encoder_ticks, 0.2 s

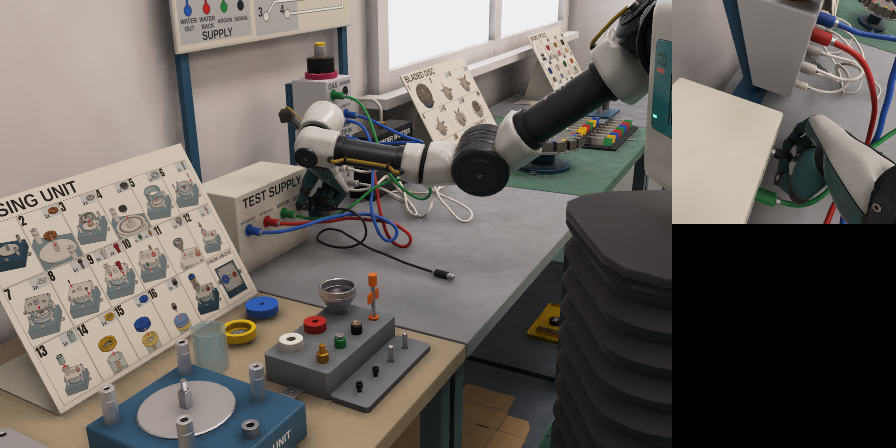R joints 43 24 55 -7 -88 119, 567 -535 74, 47 4 -88, -52 -79 -31, 1, tips 17 35 106, 19 58 108, 7 45 63, -10 43 56, -22 42 51. Torso joints 335. Base. Camera 430 850 548, 5 -94 -34, -100 -4 -4
2541,2317,2675,1964,1046,3401,1,17,35,106,19,58,108,7,45,63,-10,43,56,-22,42,51,335,0,0,2048

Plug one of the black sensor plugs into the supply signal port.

2574,2310,2621,1950,1058,3410,0,21,58,91,23,35,92,7,45,63,-11,42,56,-22,42,51,335,0,0,2048
